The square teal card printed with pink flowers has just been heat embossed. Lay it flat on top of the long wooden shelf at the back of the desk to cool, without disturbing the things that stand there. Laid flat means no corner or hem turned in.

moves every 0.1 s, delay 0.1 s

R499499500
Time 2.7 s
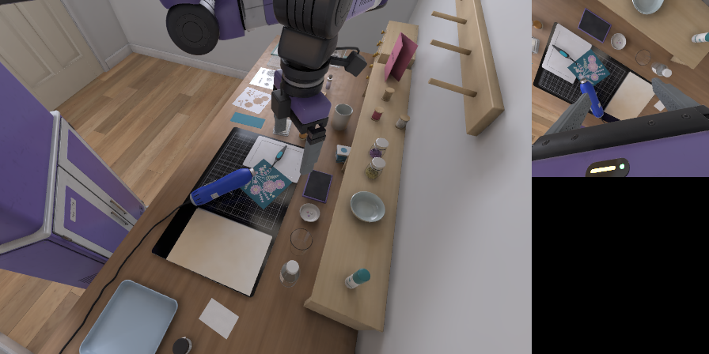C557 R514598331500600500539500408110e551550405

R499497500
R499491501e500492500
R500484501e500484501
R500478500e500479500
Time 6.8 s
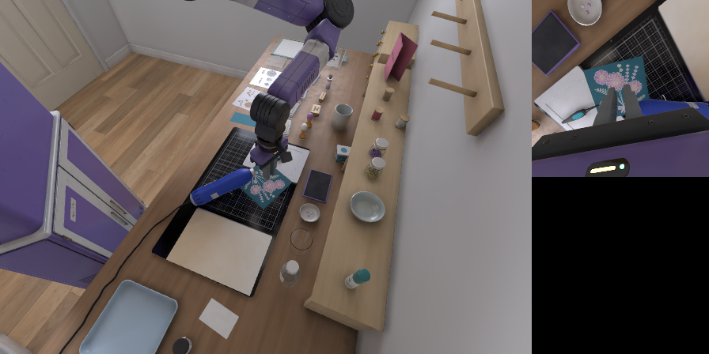C557 R503666361500600500429500429014e543576433

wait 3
R493508493
R487519487e497517481
R484530484e494524477
R485538484e490528479
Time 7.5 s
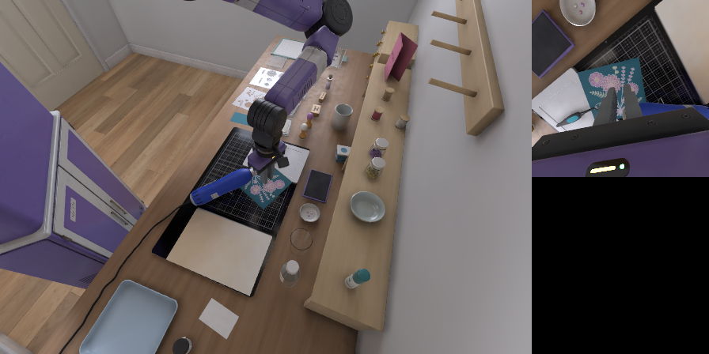C557 R499672357500600500429500429014e542583426

R487540488e488527484
R492536493e489521490
R497525497
R499514499
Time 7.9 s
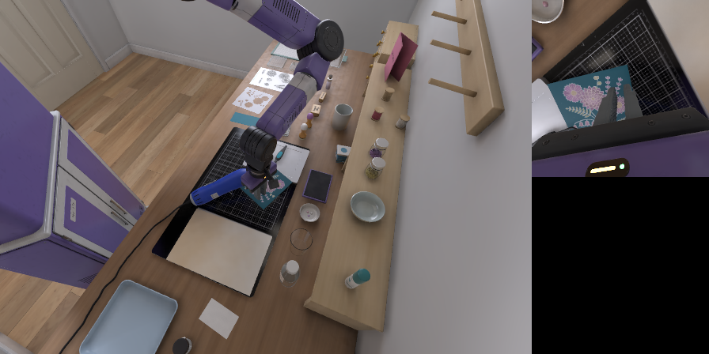C557 R495689353500600501429500429014e537592420

R499508500
R500505500
hold
hold
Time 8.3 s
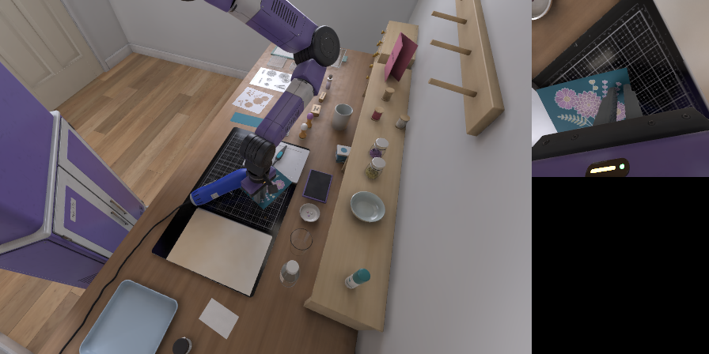C557 R495692352500600500429500429014e536594420

R502501498500498500500
R505500495500495500500
R511500491500491500500
R516500487500488500500
R519500487500487500500
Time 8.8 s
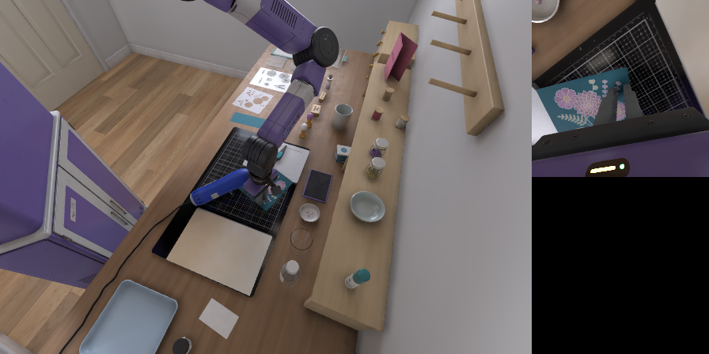C557 R498692349500600500436500423014e535595420

R520500488500488500500e499501498
R521500489500489500500e500500498
R522500489500489500500e500501498
R522500490500489500500
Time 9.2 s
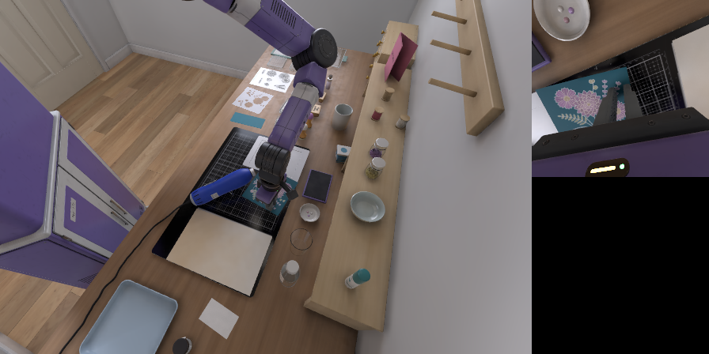C557 R507692344500600500451500413014e535596419

R521500492500491500500
R516500495500494499500
R510500497
R504498498500499500500
